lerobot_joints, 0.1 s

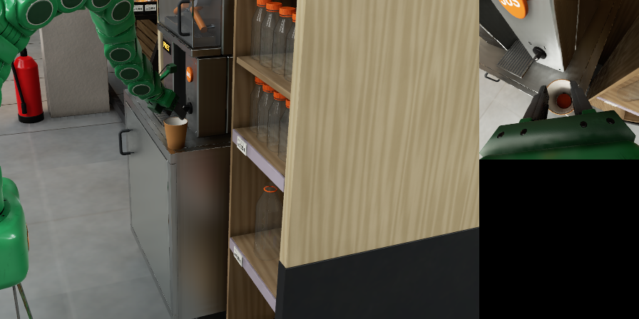R joints -50 13 16 27 34 -8 126, 655 471 394, 59 40 -70, 56 -83 0, 43. Camera 157 -1245 1052, 35 84 -42, 93 -37 3
{"j1.pos": -49.6, "j2.pos": 13.1, "j3.pos": 16.2, "j4.pos": 27.1, "j5.pos": 34.3, "j6.pos": -7.5, "j7.pos": 125.8, "grip.pos": 46}

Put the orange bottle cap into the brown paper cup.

{"j1.pos": -47.3, "j2.pos": 11.7, "j3.pos": 13.9, "j4.pos": 28.2, "j5.pos": 36.2, "j6.pos": -7.3, "j7.pos": 127.1, "grip.pos": 86}
